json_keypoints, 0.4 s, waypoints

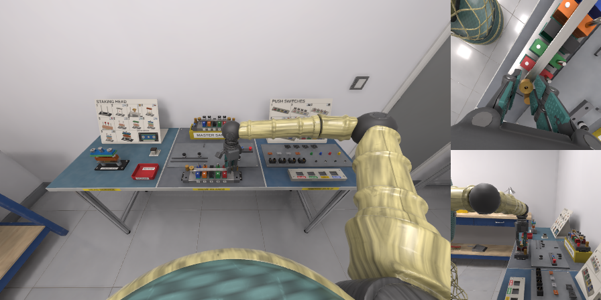R 652 -132 79, 1 0 -100, 99 15 1, 28. Head -10 42. Camera 133 -15 677, 73 -12 -67, -17 -99 0
{"arm": {"points": [651.1, -131.5, 198.8, 628.1, -135.4, 78.6, 675.4, -128.3, 78.9]}, "head": [-0.169, 0.733]}

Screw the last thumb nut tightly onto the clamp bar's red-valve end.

{"arm": {"points": [651.1, -132.1, 199.7, 638.3, -151.7, 79.6, 665.0, -112.0, 79.8]}}
